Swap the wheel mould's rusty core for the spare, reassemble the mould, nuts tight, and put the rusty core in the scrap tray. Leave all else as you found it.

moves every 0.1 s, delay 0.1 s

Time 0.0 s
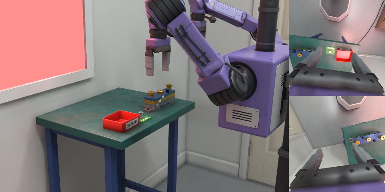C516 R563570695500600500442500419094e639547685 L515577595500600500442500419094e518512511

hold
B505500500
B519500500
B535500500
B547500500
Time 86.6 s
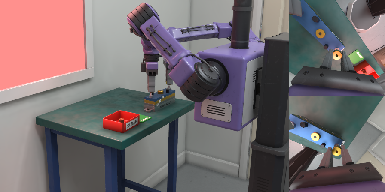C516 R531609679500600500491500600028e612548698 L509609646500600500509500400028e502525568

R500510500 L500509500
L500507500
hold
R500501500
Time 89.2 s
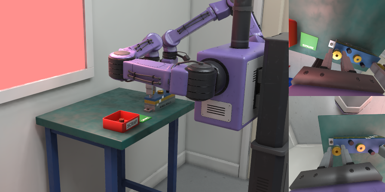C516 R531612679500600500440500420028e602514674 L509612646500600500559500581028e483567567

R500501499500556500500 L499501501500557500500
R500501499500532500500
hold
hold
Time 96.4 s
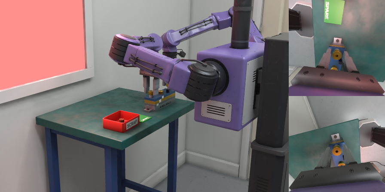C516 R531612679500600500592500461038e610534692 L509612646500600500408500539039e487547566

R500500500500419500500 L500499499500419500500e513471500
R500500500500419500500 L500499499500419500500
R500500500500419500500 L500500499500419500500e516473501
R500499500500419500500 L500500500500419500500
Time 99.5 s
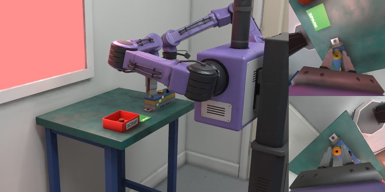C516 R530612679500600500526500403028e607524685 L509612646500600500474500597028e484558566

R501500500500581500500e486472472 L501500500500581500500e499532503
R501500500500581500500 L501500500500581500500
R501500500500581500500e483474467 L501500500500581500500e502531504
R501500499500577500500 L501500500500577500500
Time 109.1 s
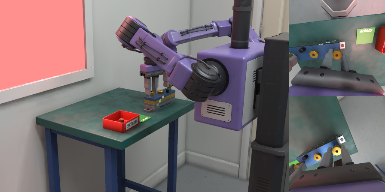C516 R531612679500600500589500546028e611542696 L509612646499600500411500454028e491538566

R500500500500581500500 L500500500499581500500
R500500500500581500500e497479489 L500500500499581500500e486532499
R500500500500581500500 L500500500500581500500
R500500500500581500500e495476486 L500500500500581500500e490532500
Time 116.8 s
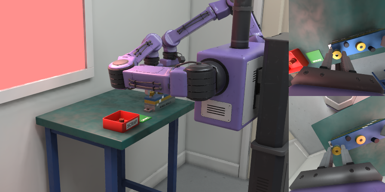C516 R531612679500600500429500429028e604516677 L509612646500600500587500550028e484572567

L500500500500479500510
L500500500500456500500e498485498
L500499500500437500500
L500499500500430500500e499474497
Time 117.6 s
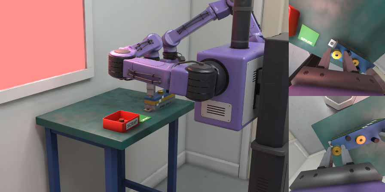C516 R531612679500600500429500430028e604516677 L509612646500600500500500600038e484559566

L499500500500427500500e504475498
L500500500500431500500
L500500500500450500500
L500499500500472500500
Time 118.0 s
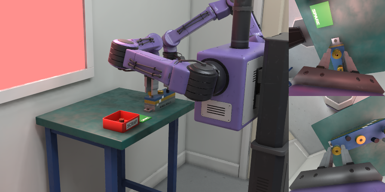C516 R531612679500600500429500430028e604516677 L509612646500600500429500571038e485551566

hold
hold
hold
hold
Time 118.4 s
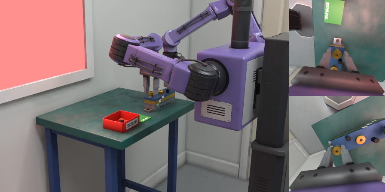C516 R531612679500600500429500430028e604516677 L509612646500600500419500558038e486550566

L501500500500524500462e497512501
L501500500500549500500
L500500500500569500500e494528502
L500500500500578500500
L500501500500579500500e495531500
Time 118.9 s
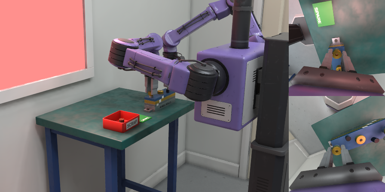C516 R531612679500600500429500430028e604516677 L509612646500600500456500590030e484556566

L499501500500580500500e497530501
L500501500500580500500e498532501
L500501500500577500500
L500501500500556500500
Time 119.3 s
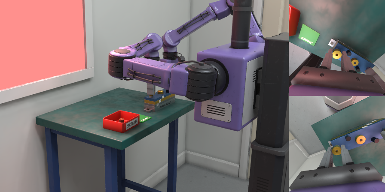C516 R531612679500600500429500430028e604516677 L509612646500600500540500592030e483566567

hold
L500501500500513500500
hold
hold
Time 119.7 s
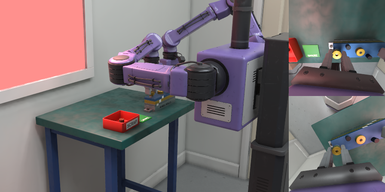C516 R531612679500600500429500430028e604516677 L509612646500600500571500570028e483568567

hold
R500500500500501500532 L500501500500501500532
hold
hold
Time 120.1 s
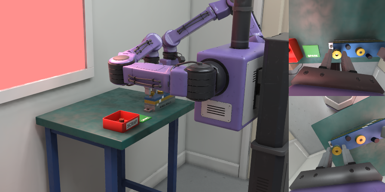C516 R531612679500600500428500430060e604516677 L509612646500600500572500570059e483568567

hold
R500496500500499500500 L500495499500499500500e500500500
R500489500500497500500e501498499 L500488500500497500500e500495500
R500480500500485500500e510499502 L501480500500485500500e501484500
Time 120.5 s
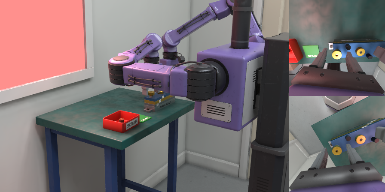C516 R531611679500600500429500430060e604515677 L509611646500600500571500570060e483568567

R500473499500466500500e516505508 L500473500500466500500e501471499
R501468500500447500500e520512515 L500469499500447500500e502460497
R502465502500433500500e521517519 L499466498500433500500e504453494
R504466506500427500500e521520521 L497466495500427500500e505451490
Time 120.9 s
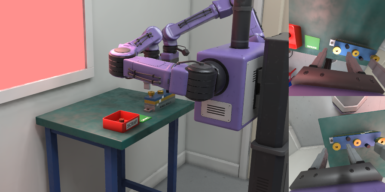C516 R531602679500600500468500405060e610518681 L509602646500600500532500595060e484557566

R506468509500424500500e520522520 L494467491500424500500e505451486
R509471513501425500500e520523520 L491470487500424500500e505453481
R511473517501426500500e519524518 L489473483500426500500e505456478
R512478517501436500500e517521515 L488478483500435500500e505463478
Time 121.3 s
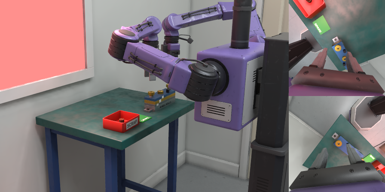C516 R533592682499600500549500413060e616525687 L507592643500600500451499587060e486542561

R510484515500450499500e512517511 L490483485500450499500e504473482
R507490510500468499500 L493489490500467499500
R504495505500483499500
L498499498499493500500
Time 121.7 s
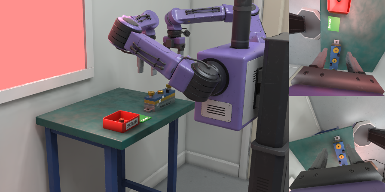C516 R536588686500600500583500444060e619530690 L504588639500600501417500556060e487535556

R500500500500498500500 L500500499
hold
hold
R498504497500495500482 L500500500
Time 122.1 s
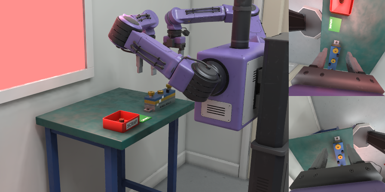C516 R536588687500600500584500445060e619530690 L504588638500600500416500555060e487534556

R496509494500489500500
R492520488500476500500
R488530483500464500500
R487541481500452500500
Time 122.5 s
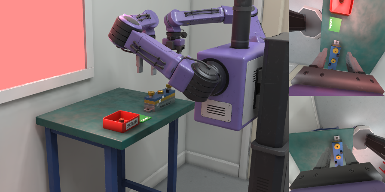C516 R534591684500600500591500458042e618531691 L504588638500600500416500555060e487534556

R488548482500446500500e483528514
R492546487500449501500
R496540493500458501500
R499529498500473501500
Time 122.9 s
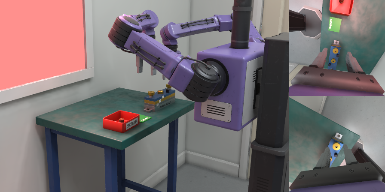C516 R531607679500600500598500519042e612540695 L504588638500600500416500555060e487534556

R500519500500485500500
R500510500
hold
hold
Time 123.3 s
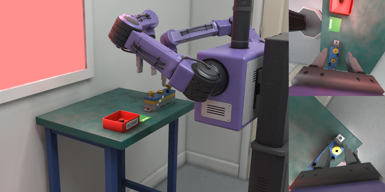C516 R531612679500600500595500532042e611543697 L504588638500600500416500555060e487534556

hold
hold
R500500499500525500460
R500500499500550500460e499488495
R500500499500572500471
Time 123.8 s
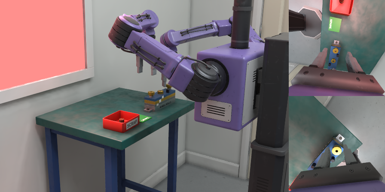C516 R531612679500600500598500522029e611541696 L504588638500600500416500555060e487534556

R500500500500580500500e498480491
R500500501500582500500
R501500501500582500500e496476488
R501499500500583500500
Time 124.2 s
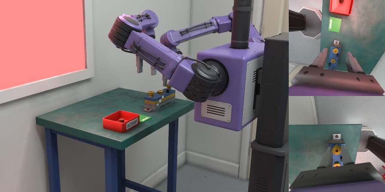C516 R531612679500600500581500441030e610534693 L504588638500600500416500555060e487534556

R501499500500578500500e494475485
R500499500500558500500
R500499500500533500500
hold
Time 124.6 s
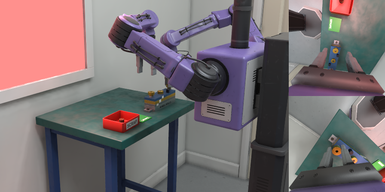C516 R531612679500600500517500401029e609528689 L504588638500600500416500555060e487534556

hold
hold
hold
hold
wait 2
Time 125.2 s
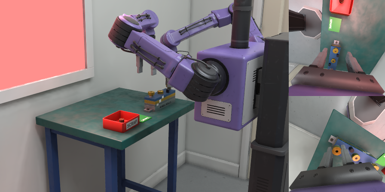C516 R531612679500600500511500401029e609528689 L504588638500600500416500555060e487534556

R500498500
hold
hold
R500498500500501500531
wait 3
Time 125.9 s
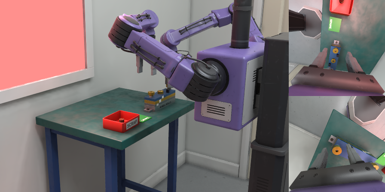C516 R531612679500600500510500400060e609527688 L504588638500600500416500555060e487534556

R500500500
R500495500
R500487500500498500500
R500476499500488500500
R501467500500475500500
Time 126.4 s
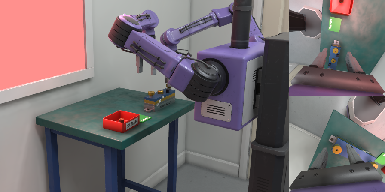C516 R531609679500600500512500401060e610527688 L504588638500600500416500555060e487534556

R503458504500459500500e515504503
R506453509500449500500e518508506
R511456515500447500500e520512508
R514463520500451500500e520512508
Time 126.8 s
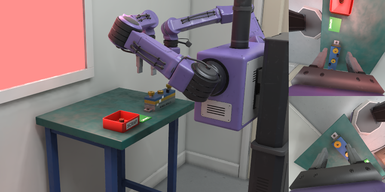C516 R532595681500600500558500418060e615528689 L504588638500600500416500555060e487534556

R513474519500462500500e516510506
R510483514500474499500e511507504
R506492508501486499500
hold
